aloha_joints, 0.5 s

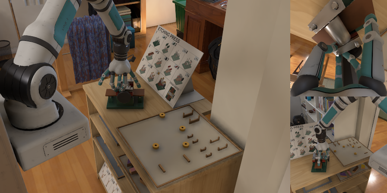R joints -29 47 95 7 43 154, 526 281 115, -12 2 -99, -63 -77 6, 20, tips 0 -18 146, 95 -31 143, 12 15 146, -11 14 146, -89 -29 145. Torso joints 742. Base. Camera -127 -704 842, 53 64 -55, 77 -64 -1
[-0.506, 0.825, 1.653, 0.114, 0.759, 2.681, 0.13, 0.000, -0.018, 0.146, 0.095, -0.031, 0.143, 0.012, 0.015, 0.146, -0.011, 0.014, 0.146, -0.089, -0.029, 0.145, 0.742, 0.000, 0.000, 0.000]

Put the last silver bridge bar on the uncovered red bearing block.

[-0.521, 0.822, 1.658, 0.114, 0.757, 2.696, 0.15, 0.000, -0.019, 0.146, 0.095, -0.031, 0.143, 0.012, 0.016, 0.146, -0.012, 0.014, 0.146, -0.089, -0.029, 0.146, 0.742, 0.000, 0.000, 0.000]
